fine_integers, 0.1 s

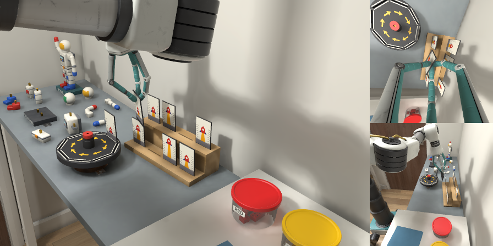R 601 63 201, 27 2 -96, 91 -34 25, 0, tips 0 -8 199, 4 3 199, -3 3 199. Base. Camera 28 -644 583, 65 61 -45, 69 -72 4
60122,6300,20105,24416,17078,3454,0,0,-755,19873,444,311,19890,-346,314,19895,0,0,0

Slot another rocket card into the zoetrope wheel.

55350,8247,19972,27980,11682,1660,1661,0,869,19279,-1434,-829,18963,1535,-888,18888,6,0,0
